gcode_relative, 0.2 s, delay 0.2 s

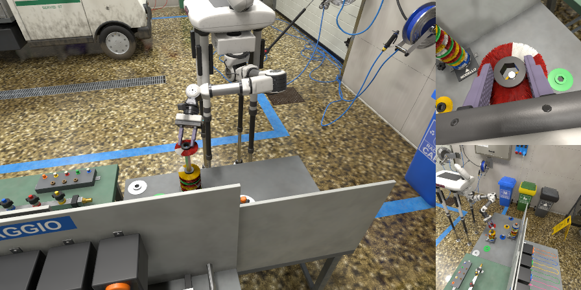R 713 -343 358, 72 -30 -62, -39 -92 -1, 43. Base. Camera 1588 -380 1079, -75 15 -65, 21 98 -2

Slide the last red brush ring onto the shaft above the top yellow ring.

G91 G1 X0.3 Y-0.4 Z-11.8 A0.0 B0.0 C0.0 S32.9
